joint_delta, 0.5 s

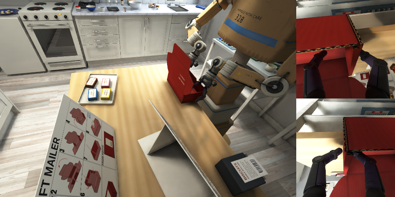R joints 30 25 -70 105 -42 -74 26, 355 -121 874, 49 7 -87, 1 100 8, 13, tips 0 -17 145, 0 13 143. L joints 25 15 -66 98 -22 -89 -6, 365 111 875, 47 11 -88, 1 99 13, 80, tips 0 38 146, 0 -59 148. Torso joints 640. Base. Camera 859 628 1465, -25 -67 -70, -96 28 6

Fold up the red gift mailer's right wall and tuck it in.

R569451494387510518455545t500478501i500524503 L538532522460514636499479t500500500i500521499 B500500500
